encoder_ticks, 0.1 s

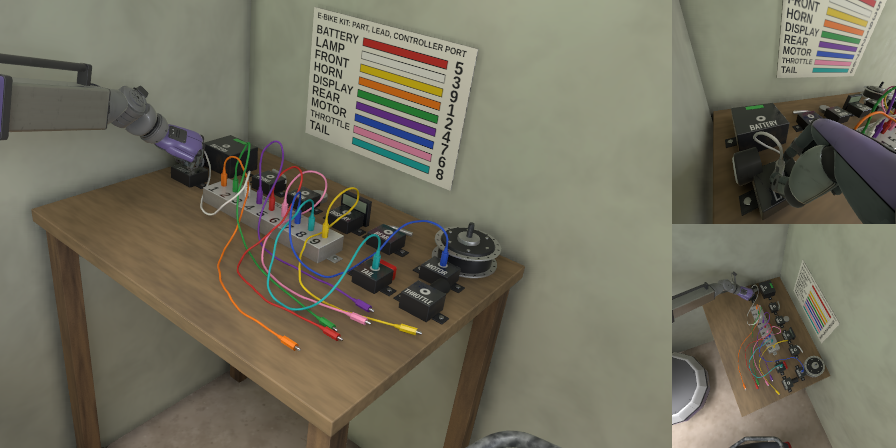R joints -30 73 229 -41 -38 102, 801 361 47, 32 40 -86, 80 -60 2, 0, tips 16 36 122, 15 67 123, 7 33 70, -8 29 64, -17 31 56. Torso joints 697. Base. Camera 103 -859 663, 61 63 -48, 75 -66 9
1710,2879,229,1583,1617,3205,0,16,36,122,15,67,123,7,33,70,-8,29,64,-17,31,56,697,0,0,2048

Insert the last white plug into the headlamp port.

1710,2879,230,1583,1617,3205,9,15,28,121,16,68,123,7,34,79,-9,30,73,-17,31,65,697,0,0,2048
